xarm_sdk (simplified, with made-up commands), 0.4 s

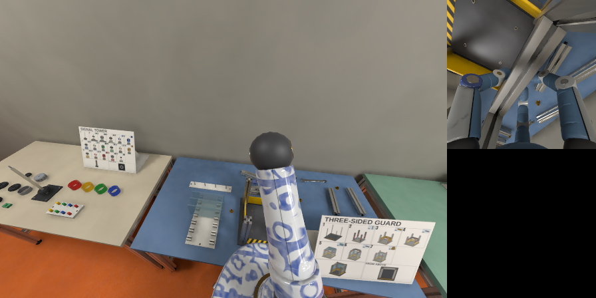R 497 8 147, -5 0 -100, 100 0 -5, 28, tips 0 -28 146, 15 12 144, -14 12 144. Base. Camera 23 165 854, 73 12 -67, 16 -99 0
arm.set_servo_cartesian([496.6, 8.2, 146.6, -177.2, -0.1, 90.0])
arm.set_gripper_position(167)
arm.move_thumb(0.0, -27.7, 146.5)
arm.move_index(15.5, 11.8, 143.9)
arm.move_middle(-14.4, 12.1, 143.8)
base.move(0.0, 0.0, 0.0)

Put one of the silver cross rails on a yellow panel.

arm.set_servo_cartesian([497.2, 8.7, 104.6, -177.4, -0.2, 90.0])
arm.set_gripper_position(79)
arm.move_thumb(0.0, -15.7, 142.1)
arm.move_index(11.5, 4.4, 140.9)
arm.move_middle(-9.6, 3.6, 140.0)
base.move(0.1, -0.2, 0.0)
